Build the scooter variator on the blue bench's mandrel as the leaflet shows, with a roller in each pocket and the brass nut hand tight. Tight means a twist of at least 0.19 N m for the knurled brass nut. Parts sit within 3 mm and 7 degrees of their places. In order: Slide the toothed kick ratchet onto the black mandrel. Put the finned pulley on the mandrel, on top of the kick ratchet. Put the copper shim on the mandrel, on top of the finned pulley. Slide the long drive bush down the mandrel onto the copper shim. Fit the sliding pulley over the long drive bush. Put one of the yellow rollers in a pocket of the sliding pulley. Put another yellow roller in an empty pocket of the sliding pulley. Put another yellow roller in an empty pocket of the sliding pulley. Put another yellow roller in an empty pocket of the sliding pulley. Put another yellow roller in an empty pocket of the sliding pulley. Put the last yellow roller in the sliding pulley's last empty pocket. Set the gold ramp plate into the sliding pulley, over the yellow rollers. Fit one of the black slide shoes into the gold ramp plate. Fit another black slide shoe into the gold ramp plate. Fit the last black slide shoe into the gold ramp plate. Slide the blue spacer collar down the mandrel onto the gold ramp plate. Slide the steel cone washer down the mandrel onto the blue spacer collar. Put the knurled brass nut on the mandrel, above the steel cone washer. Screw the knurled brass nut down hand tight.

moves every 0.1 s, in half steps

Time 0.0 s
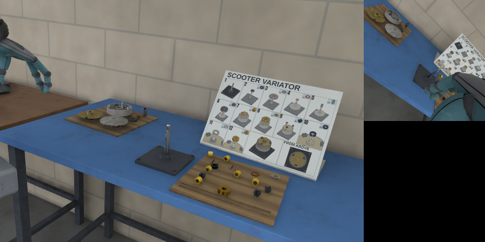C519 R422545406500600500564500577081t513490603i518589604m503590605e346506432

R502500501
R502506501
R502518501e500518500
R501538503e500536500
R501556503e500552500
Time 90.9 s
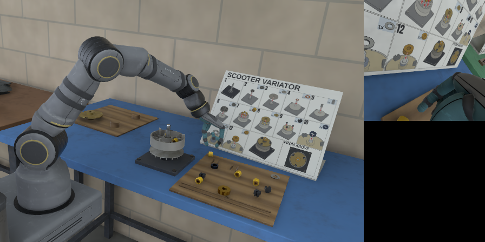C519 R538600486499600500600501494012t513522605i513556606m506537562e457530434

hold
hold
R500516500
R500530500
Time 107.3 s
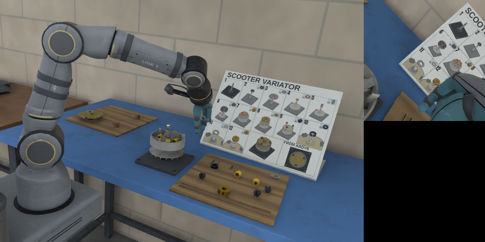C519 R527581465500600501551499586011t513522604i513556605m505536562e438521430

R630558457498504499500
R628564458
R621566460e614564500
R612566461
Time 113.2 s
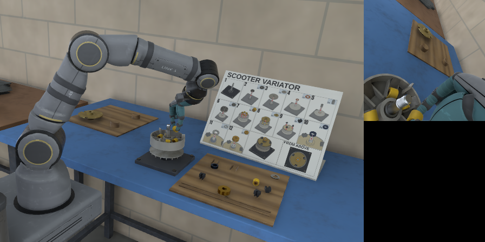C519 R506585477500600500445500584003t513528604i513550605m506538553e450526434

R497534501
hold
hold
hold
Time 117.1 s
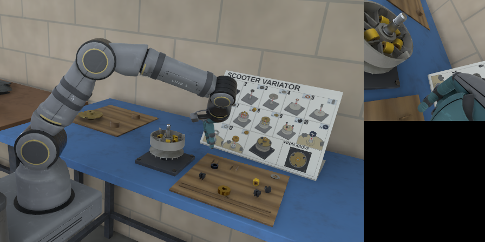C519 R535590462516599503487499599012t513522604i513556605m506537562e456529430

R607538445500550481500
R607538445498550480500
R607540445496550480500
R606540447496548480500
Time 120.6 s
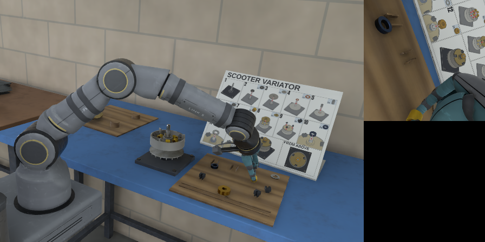C519 R564604446532594490531500595003t513528604i514550605m506537559e469539428

R405428532502464513500t501509498
R386424538503454516500m500500497
R376422543502450520500
R372424544501448522500
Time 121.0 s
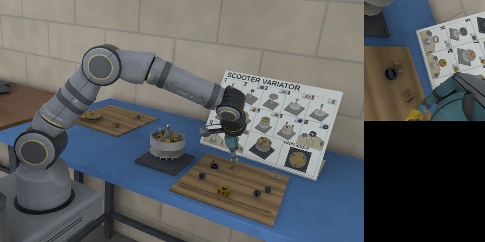C519 R548593452526596497509500600003t513528604i514550605m506537556e461532428

R370428543499448521500m500500498
R367432544499448523500
R367438546497448522500
R364444548497448522500m500501498
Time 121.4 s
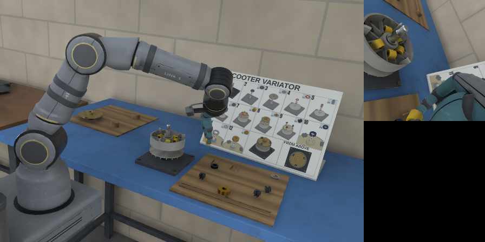C519 R528583459516599502483501598003t513528604i514550605m506537554e452526428

R362450549495448522500
R357454550493448521500
R360462548492450518500
R376480543492454518500
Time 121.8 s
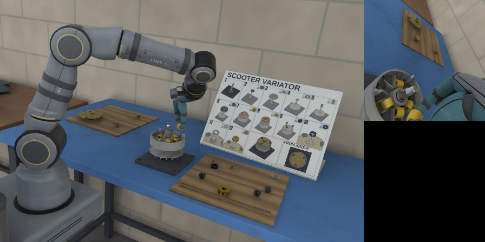C519 R506577466506600502458501591003t513528604i514550605m506538552e442522429

R399502536493460515500
R430532525494472511500
R457554515
R478566510
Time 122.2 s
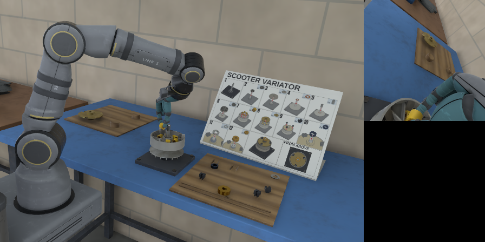C519 R495581470501600500445501584003t513528604i514550605m506538552e438521430

R490566505
R497548503
hold
R500512500
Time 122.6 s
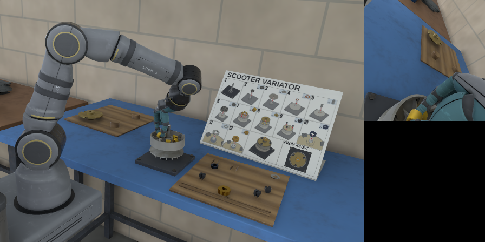C519 R494588470500600500445501583003t513528604i514550605m506538552e439521430

hold
hold
hold
R502502501500504500500
R504506501502506501500
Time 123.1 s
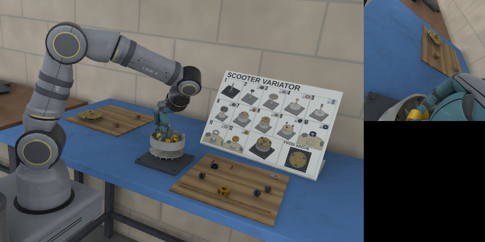C519 R494589470500600500445501583003t513528604i514550605m506538552e439521430

hold
R502506501
R500510500
R500516500t502509497
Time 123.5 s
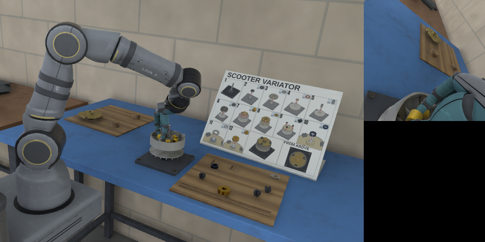C519 R495589470500600500447500585003t513528604i514550605m506538552e439521430

hold
R502510501
hold
hold
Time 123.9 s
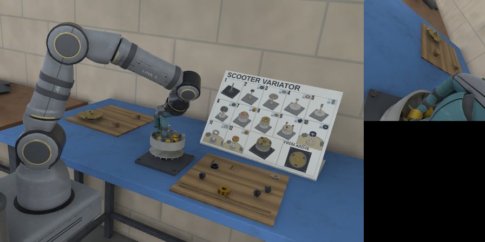C519 R495591470500600500447500585003t514529604i514550605m506538552e439522430

hold
R500500500t501507498i501493498
Rt500502499i500498499
Rt500499500i500501500
Rt500499500i500501500
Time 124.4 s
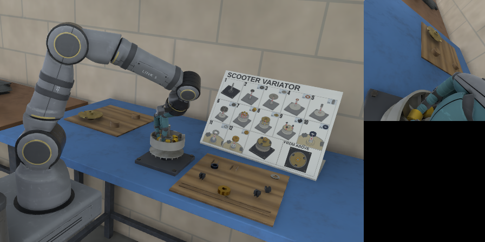C519 R495592470500600500447500585005t513527604i514552605m506538552e439522430

Rt500498500i500502500
Rt500498500i500502500
Rt500497500i500503500
Rt500497500m500499502
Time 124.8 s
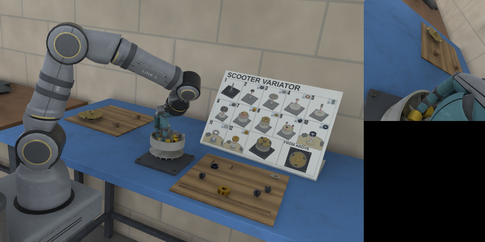C519 R495591470500600500447500585009t513525604i514554605m506538552e439522430

Rt500497500m500499505
Ri499501500m500500506
R499496502m500500505
R496474505m500500504
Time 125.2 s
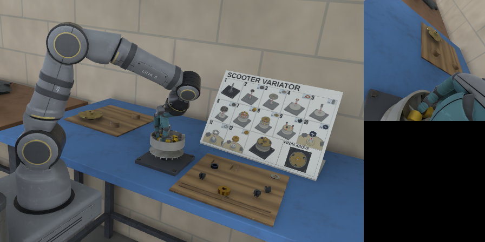C519 R495591470500600500447500585011t513523604i513556605m506537559e439522430

R488452517499500502500m500500502
R464452545496496505500
R436464578495494509500i500501500m499500502
R414484602492492510500
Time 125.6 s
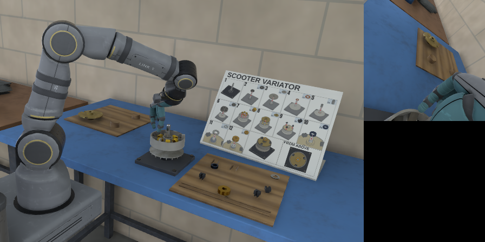C519 R489585477498600499445500584012t513523604i513556605m505537561e436521431

R401494615492490510500
R395498619492490510500m500500501
R395502621492490512500
R395504621494492511500
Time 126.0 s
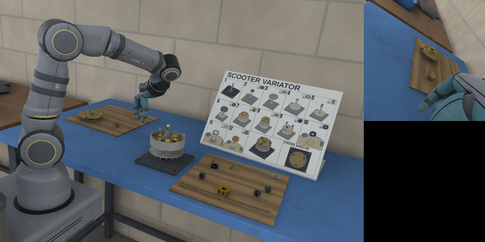C519 R476585492493600494442501581012t513522604i513557605m505537562e434520433

R396508622494492511500
R395512621494492511500
R395516619494492511500
R397520620492490510500
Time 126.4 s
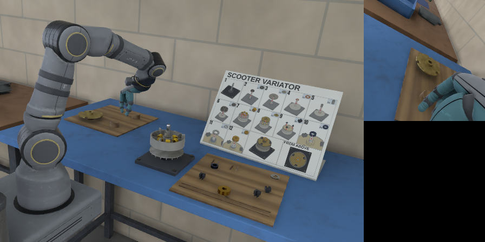C519 R458587512488599490438500578012t513522604i513557605m505537562e436522438

R397522620492490510500
R397524620492490512500
R397526620492490512500
R397528620492490512500
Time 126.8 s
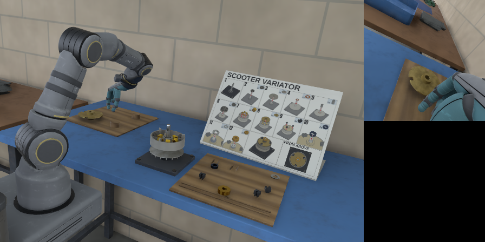C519 R444589528483597484434501575012t513522604i513557605m505537562e441526448

R399532620492490512500
R399532620492490512500
R403534615492490510500
R414530600493492508500
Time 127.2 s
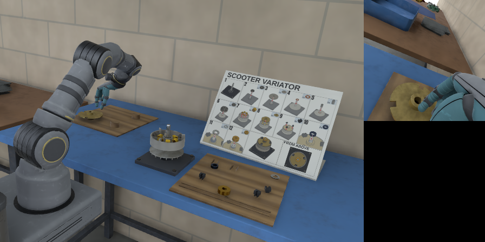C519 R427594548478595478429500571012t513522604i513557605m505537562e444536464

R432526579494494506500
R458518551
hold
R494504511
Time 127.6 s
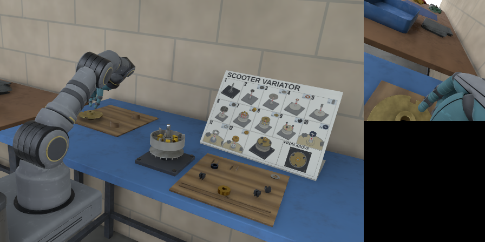C519 R420597555477594475428501569012t513522604i513557605m505537562e442545474

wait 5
R503498499
hold
hold
R501502496t500493500i500506500
R499506496t500490500i500509500
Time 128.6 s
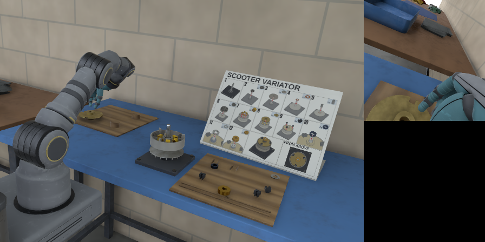C519 R420597556477594475428500569012t513522604i513557605m505537562e442545474

R499510496
R497512495
R497514495
R496516494
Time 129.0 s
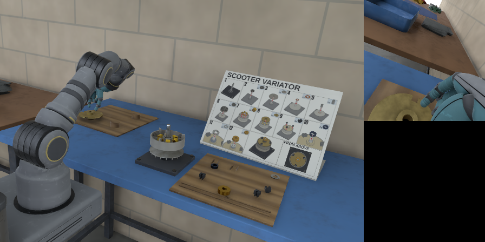C519 R419599555477594475428500569026t513513604i513566605m505537562e443544474

R494522494
R492526491
R494522492
R497514495
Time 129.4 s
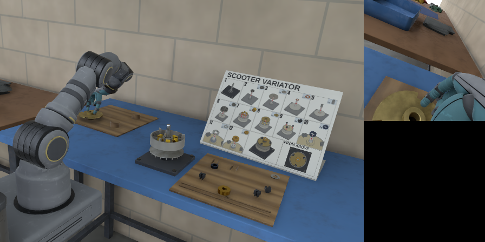C519 R418603554477594475428500569026t513513604i513566605m505537562e443544473

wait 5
R501500498
hold
hold
Rt499500500
hold
hold
Rt500505500i500495500
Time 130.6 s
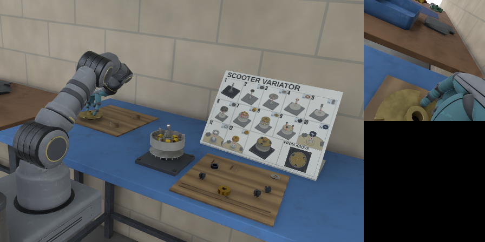C519 R418603554477594475428500569026t513513604i513566605m505537562e443544473

hold
hold
Rt500504500i500496500
Rt500504500i500496500
Ri500496500
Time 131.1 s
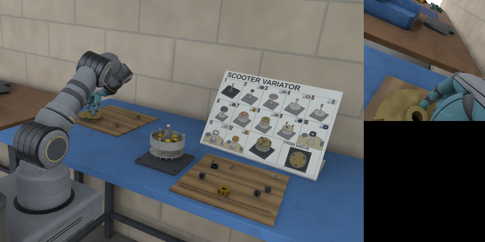C519 R418603554477594475428500569018t513518604i513560605m505537562e443544473

Rt499504500i499496500
Rt499504500i500495500
Rt499502499i500497499
Rt500508498i501491498m500500498
Rt501514496i502486496m500500497
Rt501513497i502487497
Rt501511497i502489497m500500497
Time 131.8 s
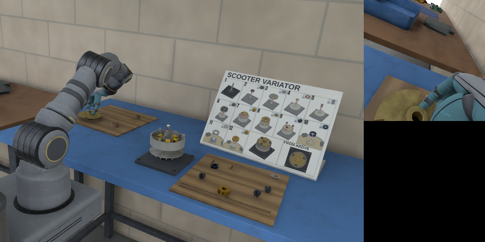C519 R418603554477594475428500569014t513521604i513557605m505537560e443544473

Rt500505499i501495499
R506492496m500500497
R513474485500502500500
R534458467502504501500m500500497
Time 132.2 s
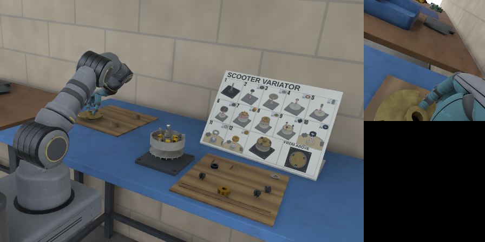C519 R419603553477594475428500569015t513520604i513558605m505537557e443543473

R559446442502508501500t501507499i500493498
R583444420500510500500t501508499i500491498m500500498
R596446408500512500500t502510498i501490497m500501498
R602448403498512499500t502512497i502489497
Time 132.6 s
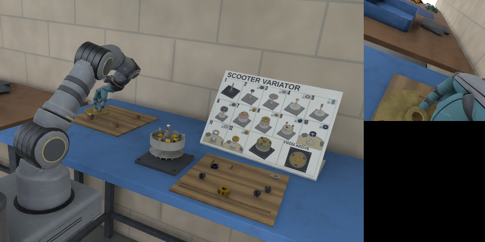C519 R427596546476594477431500572015t513520604i512558605m505537554e445535463

R602450401497512501500t502514497i502487497
R605452400497514501500t501515496i502486496
R605454398497514501500
R605456398500514500500t501516496i502484496
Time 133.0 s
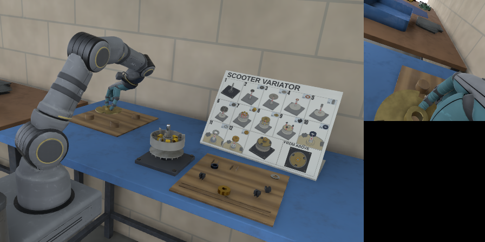C519 R442589531474594478436500577014t513521604i513557605m505538553e445528451

R605458398500512500500
R605460398500512500500
R608462397498512499500
R608466397498512499500
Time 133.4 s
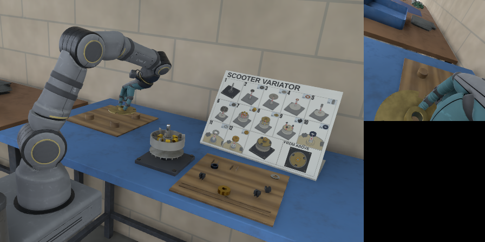C519 R459582514472594481442499582014t513521604i513557605m505538553e443525442

R608468397497514501500
R608472397497514501500
R608474397497514501500
R609478395498512499500
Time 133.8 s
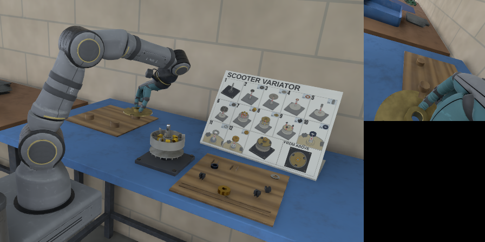C519 R475578499471594483448500586014t513521604i513557606m505538553e444524438

R609480395498512499500
R608480397500512500500
R607480399500514500500
R593490411500512500500
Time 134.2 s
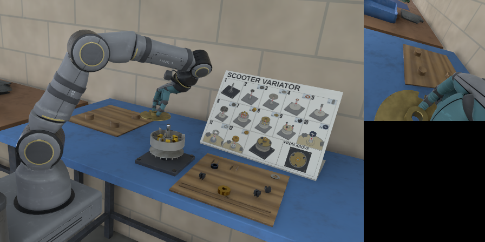C519 R491575483470594485454500589014t513521604i513557606m505538553e450526435

R571506431
R544514456498506499500
hold
hold
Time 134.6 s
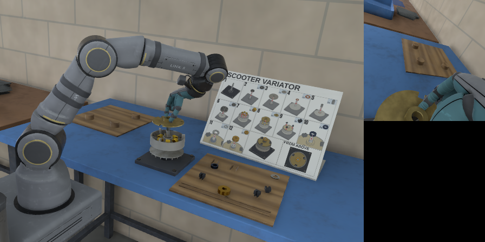C519 R500576474469594485458500591014t513521604i513557606m505538553e455528434

hold
R502500501
hold
hold
R502502501501504503500
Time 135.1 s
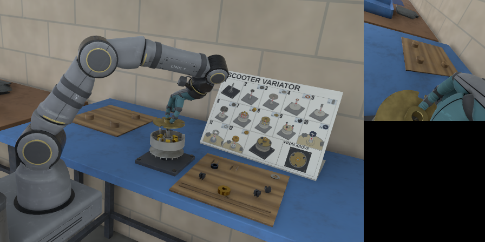C519 R501577474469594485458500591014t513521604i513557606m505538553e455528434

R503508499501508503500
R501522498
R501534498
R500544500502502501500
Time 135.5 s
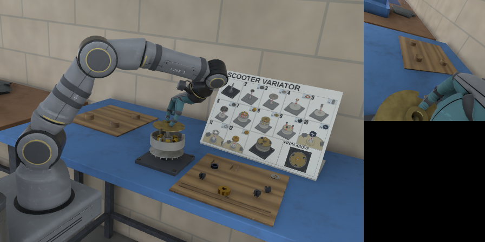C519 R501580474468594487461499592014t513521604i513557606m505538553e455528434

R500548500
R500544500
R500538500
R500526500
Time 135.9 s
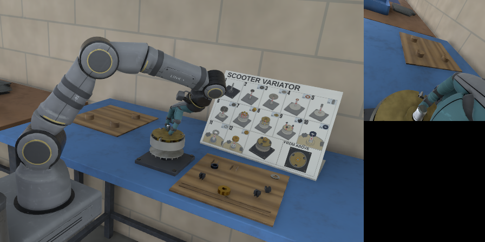C519 R501587474467594488461498592014t513522604i513558606m505538553e456529434

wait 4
Rt501508498i501491498
Rt499500500i500499500
Rt500499500i500501500
Rt500498500i500502500
Rt500498500i500502500
Rt500497500i500502500
Rt500494500i500505500m500499503
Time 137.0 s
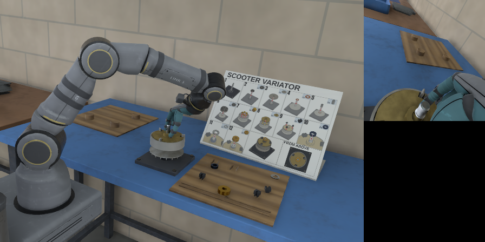C519 R501588474468594488461499592018t513519604i513561606m505538553e456529434

Rt500494500i500504500m500500505
Rt500494500i500502500m500500505
Rm500500505
R502490501m500499504
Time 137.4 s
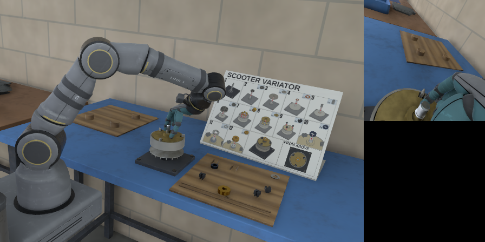C519 R501588474468594488461499592026t513513604i513564606m505537559e456529434

R502474501m500499504
R496452505t500501500
R487432513t500502500
R479432520
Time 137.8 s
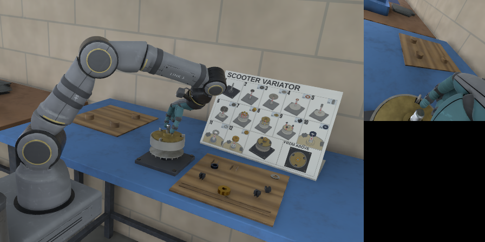C519 R500583474468594488461499592025t513512604i513564606m505536562e455528434

R472444527t500502500
R475466525
hold
hold
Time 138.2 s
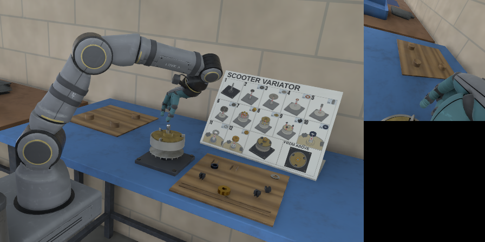C519 R497576478468594488461499592024t513514604i513564606m505536562e452527434

hold
hold
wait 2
B500499500
B498494500
